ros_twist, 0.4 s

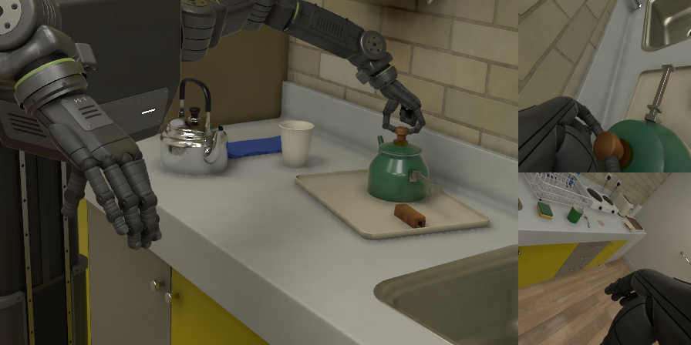R 446 -389 336, 0 0 -100, 100 0 0, 81, tips 13 -10 103, 18 89 104, 3 90 105, -11 90 102, -24 88 86. L 261 746 141, -1 0 -100, -95 -31 1, 14, tips 15 -20 91, 14 -57 92, 6 -37 53, -8 -36 47, -18 -35 42. Base. Camera 946 -929 626, -50 80 -31, 84 54 4

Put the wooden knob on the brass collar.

right_twist: {linear: {x: -0.001, y: 0.000, z: 0.000}, angular: {x: 0.00, y: 0.00, z: 0.00}}
right_gripper: {position: 0.081}
right_thumb: {thumb_x: 0.000, thumb_y: 0.000, thumb_z: 0.000}
right_index: {index_x: 0.000, index_y: 0.000, index_z: 0.000}
right_middle: {middle_x: 0.000, middle_y: 0.000, middle_z: 0.000}
right_ring: {ring_x: 0.000, ring_y: 0.000, ring_z: 0.000}
right_little: {little_x: 0.000, little_y: 0.000, little_z: 0.000}
left_twist: {linear: {x: 0.006, y: 0.002, z: 0.006}, angular: {x: 0.00, y: -0.02, z: -1.04}}
left_gripper: {position: 0.012}
left_thumb: {thumb_x: -0.001, thumb_y: 0.038, thumb_z: 0.015}
left_index: {index_x: -0.008, index_y: -0.040, index_z: 0.020}
left_middle: {middle_x: 0.000, middle_y: 0.000, middle_z: 0.000}
left_ring: {ring_x: 0.000, ring_y: 0.000, ring_z: 0.000}
left_little: {little_x: 0.000, little_y: 0.000, little_z: 0.000}
cmd_vel: {linear: {x: 0.000, y: 0.000}, angular: {z: 0.000}}
